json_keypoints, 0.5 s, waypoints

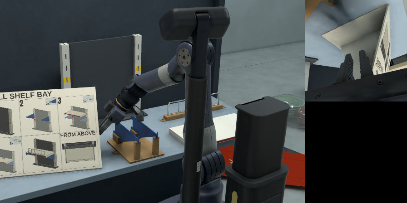R 477 147 112, 33 53 -78, -85 52 -1, 16. Camera -985 972 923, 75 -54 -38, -58 -81 2
{"arm": {"points": [437.0, 83.7, 205.6, 491.9, 138.0, 112.0, 461.6, 156.6, 111.8]}}

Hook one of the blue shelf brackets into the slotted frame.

{"arm": {"points": [440.8, 61.0, 234.9, 504.5, 74.4, 132.2, 487.2, 109.7, 133.6]}}
